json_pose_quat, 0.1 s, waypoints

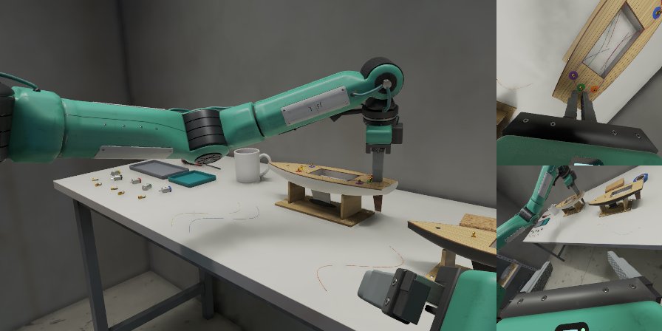R 608 -66 975, -2 90 -43, 89 -18 -42, 110. L 737 518 913, 6 19 -98, 31 93 20, 8. Camera 477 -300 1153, -2 97 -25, 100 1 -4
{"right": {"position": [0.608, -0.066, 0.975], "rotation": [0.458, -0.719, -0.446, -0.272], "gripper": 0.110}, "left": {"position": [0.737, 0.518, 0.913], "rotation": [0.017, 0.160, 0.982, 0.097], "gripper": 0.008}}

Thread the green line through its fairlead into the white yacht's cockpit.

{"right": {"rotation": [0.458, -0.719, -0.446, -0.273]}, "left": {"position": [0.736, 0.518, 0.913], "rotation": [0.017, 0.163, 0.982, 0.098], "gripper": 0.009}}
